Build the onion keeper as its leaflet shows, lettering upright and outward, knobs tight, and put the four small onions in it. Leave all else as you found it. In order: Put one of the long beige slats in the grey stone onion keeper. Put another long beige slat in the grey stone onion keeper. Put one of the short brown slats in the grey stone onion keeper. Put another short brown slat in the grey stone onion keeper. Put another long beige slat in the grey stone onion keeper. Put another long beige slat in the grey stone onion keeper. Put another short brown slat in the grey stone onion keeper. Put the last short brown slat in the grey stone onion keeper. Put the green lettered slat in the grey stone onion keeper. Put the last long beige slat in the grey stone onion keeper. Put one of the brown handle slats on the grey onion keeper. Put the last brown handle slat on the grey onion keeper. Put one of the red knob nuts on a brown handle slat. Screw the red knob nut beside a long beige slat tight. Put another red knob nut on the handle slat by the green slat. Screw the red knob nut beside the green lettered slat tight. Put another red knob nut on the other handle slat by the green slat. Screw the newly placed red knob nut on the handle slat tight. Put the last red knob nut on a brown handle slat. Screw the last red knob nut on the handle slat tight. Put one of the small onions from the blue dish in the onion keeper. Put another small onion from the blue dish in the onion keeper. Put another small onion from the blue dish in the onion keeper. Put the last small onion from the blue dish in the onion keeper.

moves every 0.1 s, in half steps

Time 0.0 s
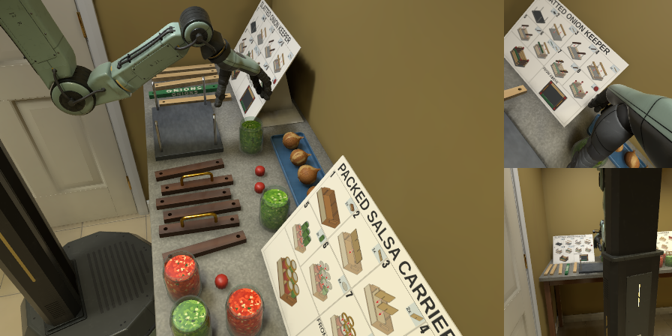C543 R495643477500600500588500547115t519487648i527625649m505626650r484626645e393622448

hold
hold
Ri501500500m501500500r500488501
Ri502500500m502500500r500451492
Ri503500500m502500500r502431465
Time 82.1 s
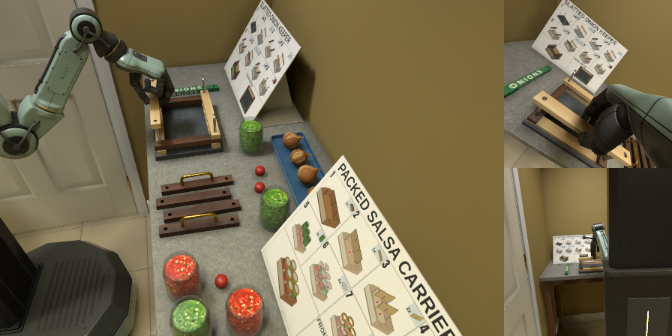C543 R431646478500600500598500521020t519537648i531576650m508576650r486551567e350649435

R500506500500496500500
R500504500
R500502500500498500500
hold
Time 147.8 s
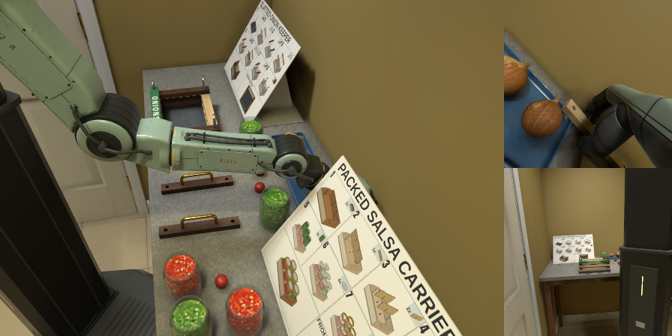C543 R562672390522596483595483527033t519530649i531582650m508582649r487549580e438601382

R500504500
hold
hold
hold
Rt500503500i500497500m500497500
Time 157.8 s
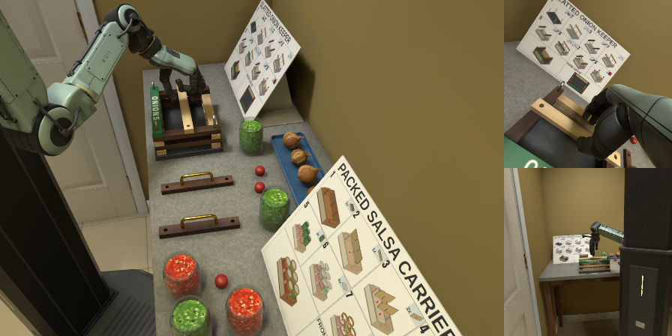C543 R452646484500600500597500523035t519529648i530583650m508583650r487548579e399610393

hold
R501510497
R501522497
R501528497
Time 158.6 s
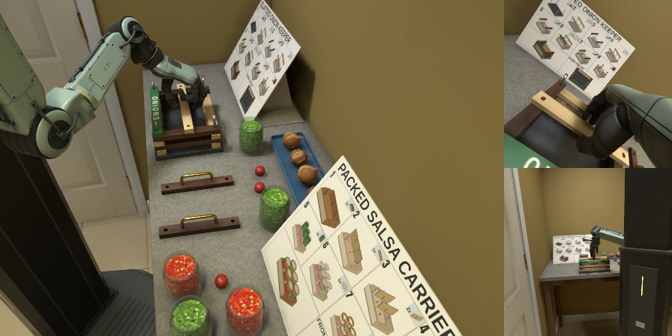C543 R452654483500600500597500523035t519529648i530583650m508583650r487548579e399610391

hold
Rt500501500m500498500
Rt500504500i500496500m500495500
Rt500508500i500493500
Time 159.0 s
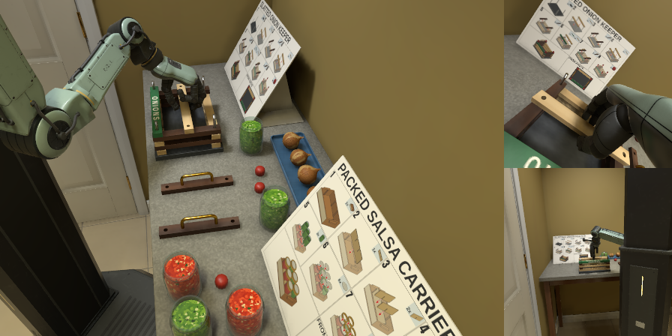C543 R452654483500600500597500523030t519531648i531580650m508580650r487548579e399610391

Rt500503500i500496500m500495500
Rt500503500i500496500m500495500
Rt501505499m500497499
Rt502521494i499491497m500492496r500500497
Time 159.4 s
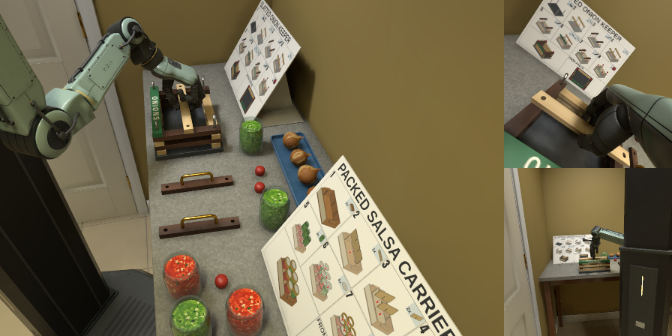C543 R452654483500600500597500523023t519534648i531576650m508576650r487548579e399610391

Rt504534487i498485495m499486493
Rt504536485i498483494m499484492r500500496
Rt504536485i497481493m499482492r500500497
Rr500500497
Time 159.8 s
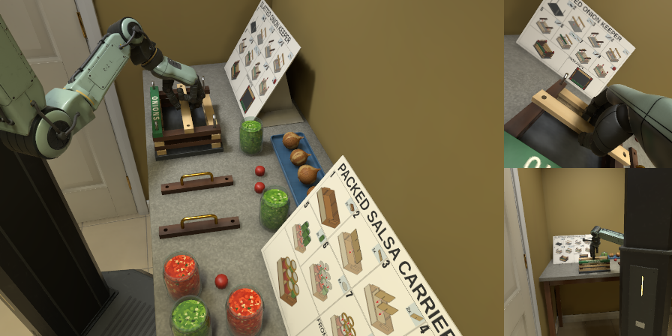C543 R452654483500600500597500523020t519537648i531576649m508576649r487549575e399610391

Rr500500497
Rt504534486i498482494r500501497
R500498500t504532487i498483494m499484493r500501497
R500486500t504531488r500501497
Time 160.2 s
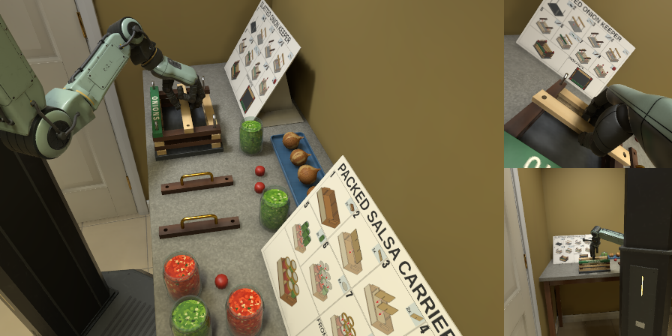C543 R452653483500600500597500523020t519537648i530576649m508576649r487550570e399610391

R504472502t504530489i498484495m499485494r500501497
R519456504t503530489r500501498
R536446507
R555444514t503529489m500485494r500501499
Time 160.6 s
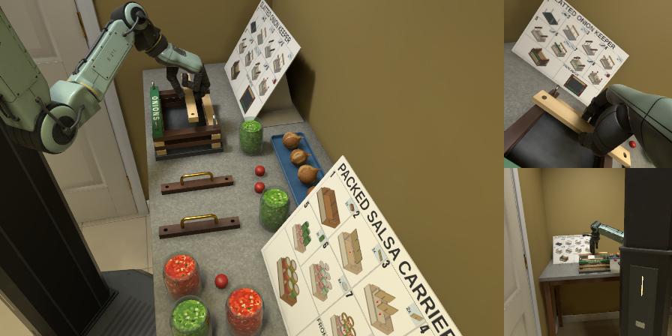C543 R458643484500600500597500523020t519537648i530576650m507576649r487551568e400609394

R570452519t503528490i498485495m500486494
R569462517
R554474512t503527490
R532490508
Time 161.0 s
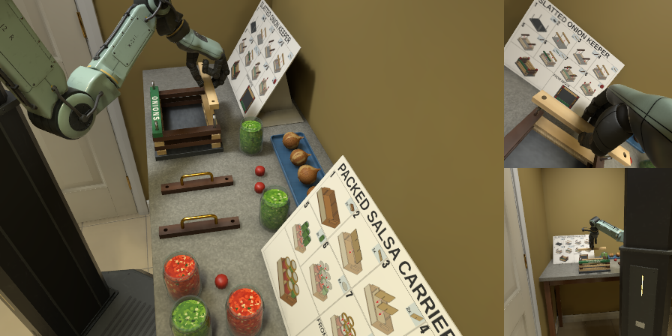C543 R472636488499600500597501523020t519537648i530576650m508576649r487551567e407607403

R512502504
hold
hold
hold
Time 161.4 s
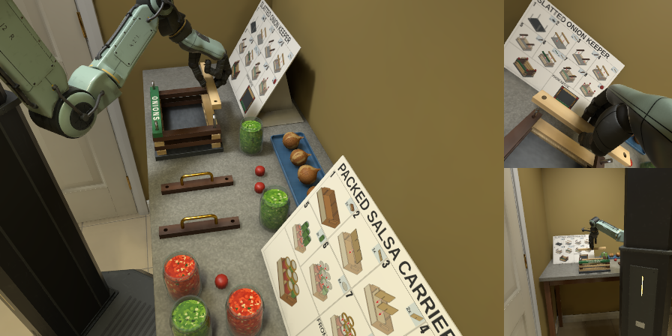C543 R472637488500600500597500523020t519537648i530576650m508576649r487551567e407607404

R493512497502500499500
R487522494
R489524495502500499500
R496520498
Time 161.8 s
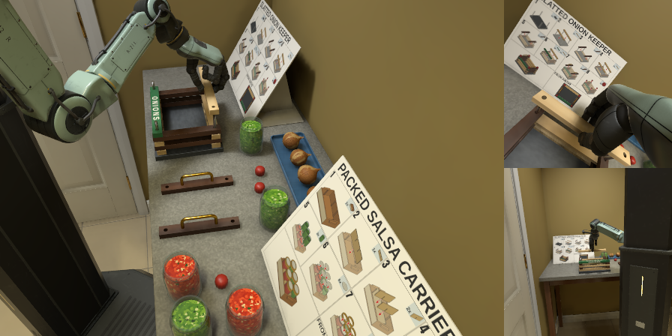C543 R471640487500600501597499523020t519537648i530576650m508576649r487551567e406608401

R499518498
R500514500
R500510500
R500508500
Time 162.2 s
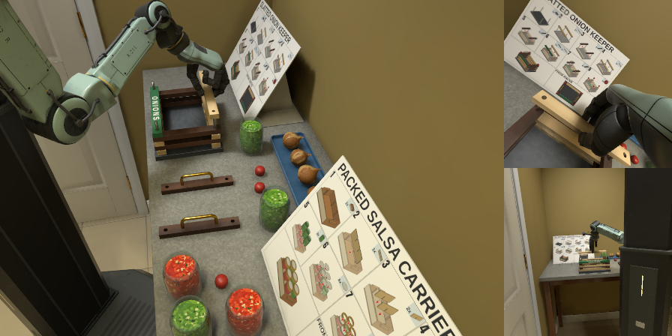C543 R470644487500600501597499523020t519537648i530576650m508576649r487551567e405608400

hold
hold
hold
R500506500500494500500
R500512500501492502500
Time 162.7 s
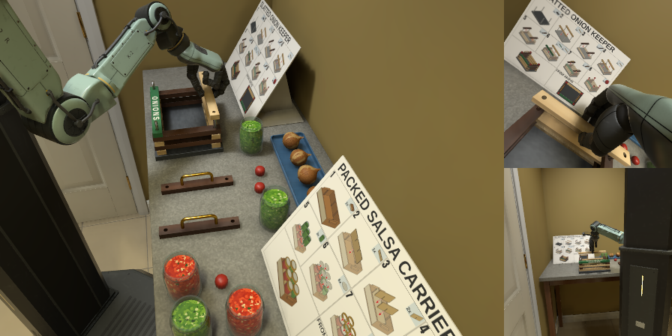C543 R470645487500600501597499525020t519537648i530576650m508576649r487551567e405608400

R500510500501502502500
R500506500500512500500
R500510500500506500500
R500510500500496500500
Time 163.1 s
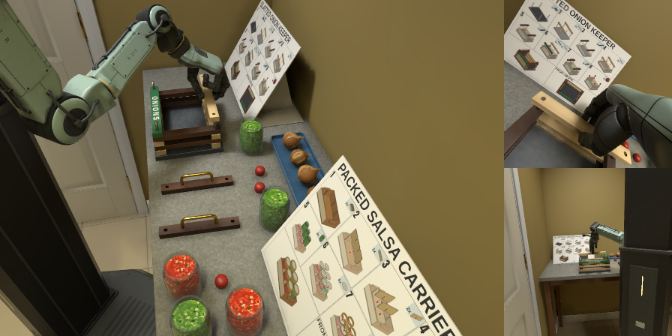C543 R470647487500600501598500522020t519537648i530576650m508576649r487551567e405608400

hold
hold
hold
hold
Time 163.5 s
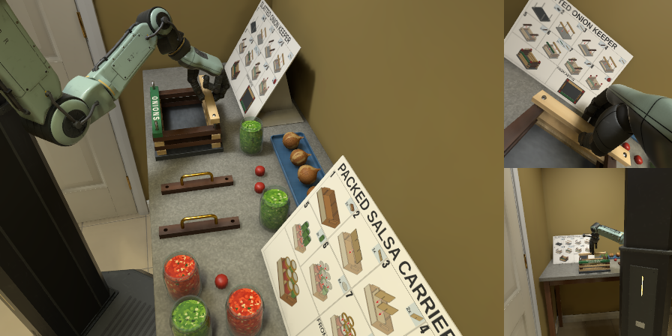C543 R470648487500600501597500524020t519537648i530576650m508576649r487551567e405608399

R500514500
R500528500
R500528500
R500522500t501521493i499489496m500490496
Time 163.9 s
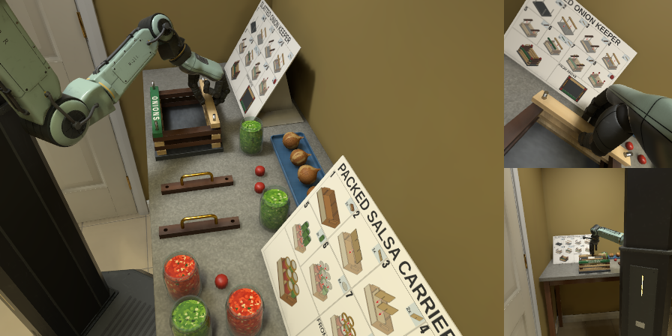C543 R471652487500600501597500524020t519537648i530576650m508576649r487551567e405608399

R499512498t500507498i500496499m500496499
Rt500499500i500501500m499500500
Rm500501500
Ri500501500
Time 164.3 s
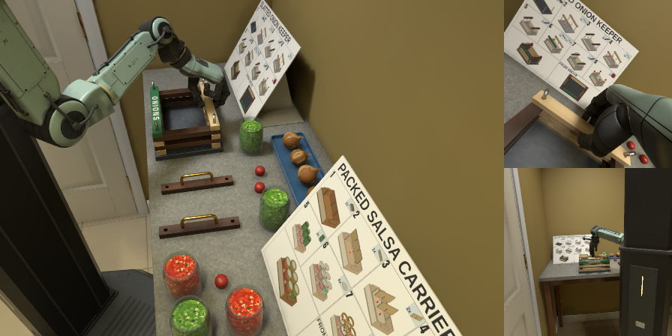C543 R470654487500600501597500524024t519535648i530578650m508578650r487551567e405608398

Rt500500499i500501500m500501500
Rt500498500i500503500m500503500
Rt500494500i500506500m500506500r500499504
Ri500504500m500505500r500497507
Rt500497501m500502500r500497508
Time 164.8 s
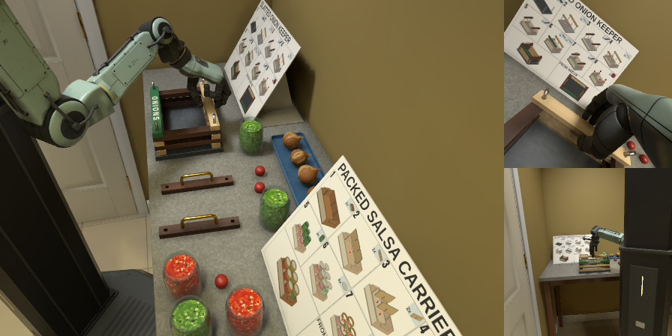C543 R470654487500600501597500524034t519530648i530583650m508583650r487550571e404608398

R500500500r500499507
Rr500500505
hold
hold
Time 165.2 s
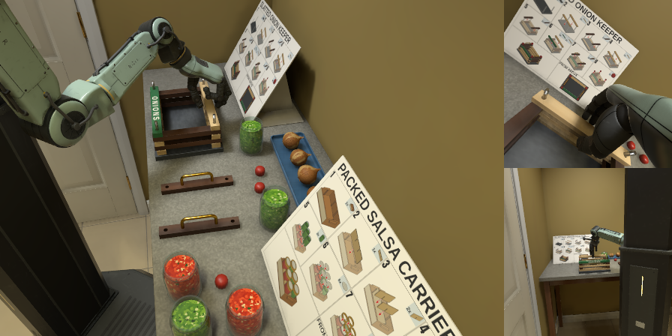C543 R470654487500600501597500524035t519529649i530583650m508583650r487548579e405608398

R501486497500498500500r500500501
R500468493500494500500
R497454473500482500500
R496448450500468500500
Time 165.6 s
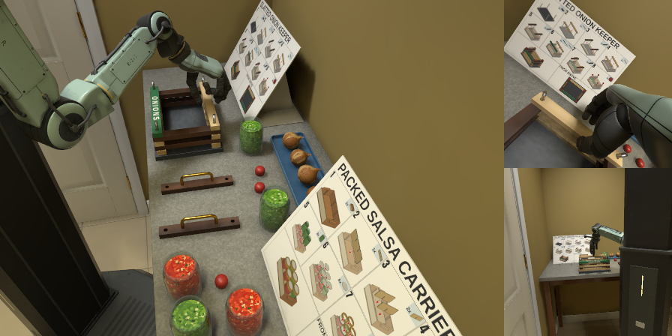C543 R470648485500600501595500531035t519529649i530583650m508583650r487548580e404609396

R495454431500456500500
R494464422500450500500
R494476422498448501500
R495484427497450499500
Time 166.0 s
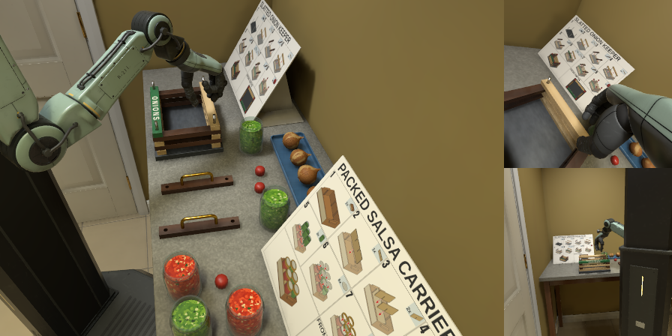C543 R469640471500600501581499559035t519529649i530583650m508583650r487548580e398611382

R496492428499452498500
R495500427500452500500
R493504428498452501500
R495512427498450501500
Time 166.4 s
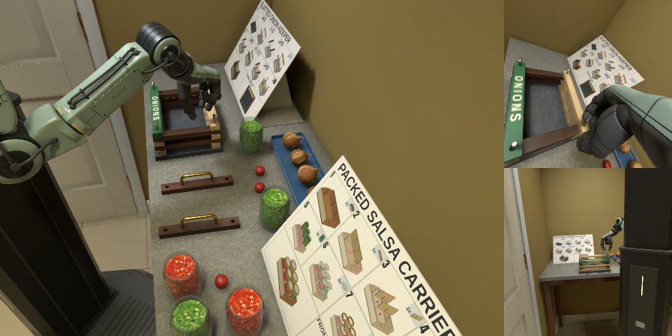C543 R467638452501600501549499587035t519529649i530583650m508583650r487548580e391611376

R496520426498450501500
R494528425498450501500
R492536423497448499500
R494544422496448501500
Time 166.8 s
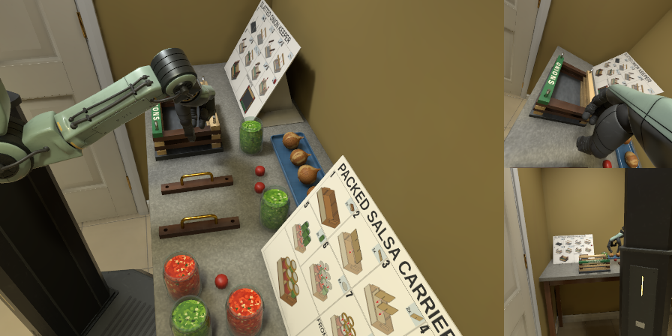C543 R466644436501600502512498599035t519529649i530583650m508583650r487548580e389610377

R495552424497450502500
R495556431497454502500
R498546453497468502500
R499532477497484502500
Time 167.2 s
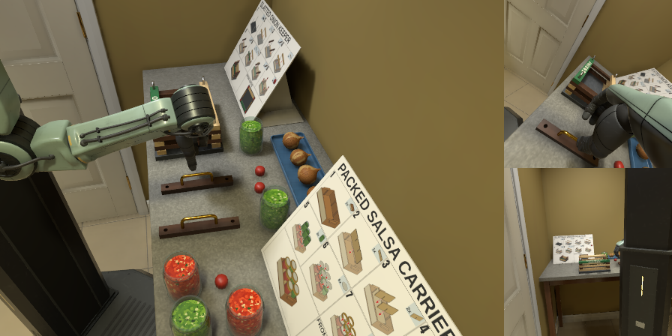C543 R465654422501600502481498598035t519529649i530583650m508583650r487548580e392611379

R498516489496494501500
hold
hold
R500502500498500501500
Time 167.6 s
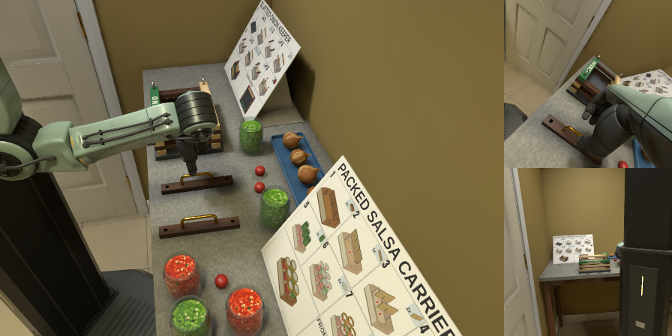C543 R465657420501600500476500597035t519529649i530583650m508583650r487548580e392611379

R501504502
R501516502498502501500
R499530503
R498546501501502502500
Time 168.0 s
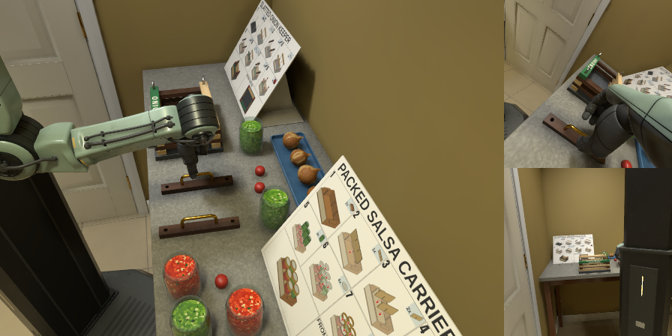C543 R465659421500600499477501597035t519529649i530583650m508583650r487548580e392611379

R500556500
R500556500500502500500
R500548500
R500532500
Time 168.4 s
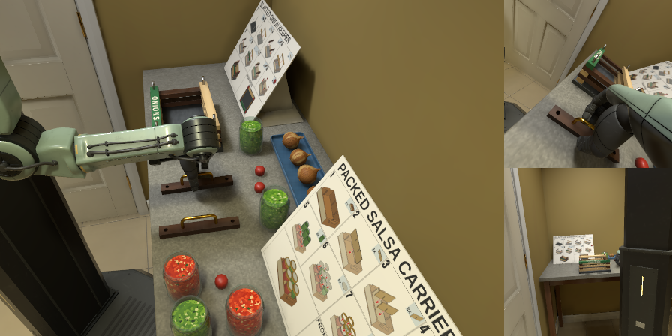C543 R465672421499600500478500598035t519529649i530583650m508583650r487548580e392611379

R500518500
R500508500
R500502500
Rt500502500i500499500m500498500
Rt500506500i500496500m500495500
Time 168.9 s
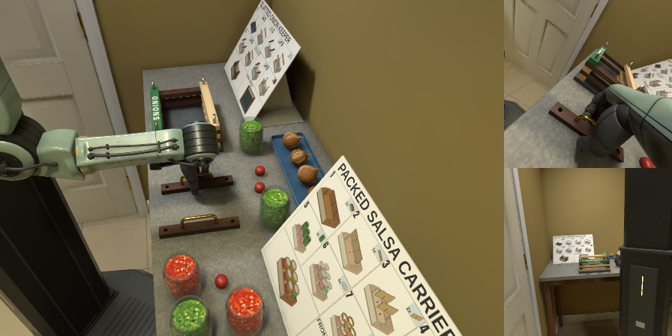C543 R465675421499600500478500598035t519529649i530583650m508583650r487548580e392611379

Ri500496500
Rt500506500i500495500m500495500
Rt500505500i500495500m500495500
Rt500501500i500495500
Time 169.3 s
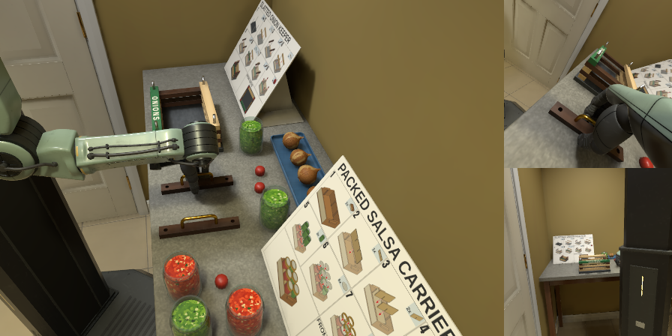C543 R465675421499600499478500598025t519534649i530578650m508577650r487548580e392611379

Rt501515495i499495498m500494497r500500499
Rt503528490i498489496m500489495r500500496
Rt504532488i498488495m499488494
Rt504531488i498486495m499486493r500500496
